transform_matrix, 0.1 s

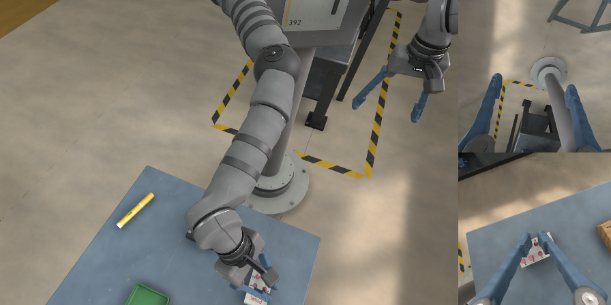R 773 -204 64, 34 43 -84, 78 -63 -1, 12. L 416 120 230, 0 0 -100, -37 -93 0, 124. Camera 860 -294 734, -56 4 -83, 7 100 0
right matrix: 0.529 0.778 0.338 0.773 0.651 -0.628 0.426 -0.204 0.544 -0.005 -0.839 0.064; gripper: 0.012
left matrix: 0.929 -0.371 -0.001 0.416 -0.371 -0.929 -0.001 0.120 0.000 0.001 -1.000 0.230; gripper: 0.124

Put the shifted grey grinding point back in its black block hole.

right matrix: 0.503 0.803 0.320 0.766 0.679 -0.596 0.428 -0.209 0.534 0.002 -0.845 0.083
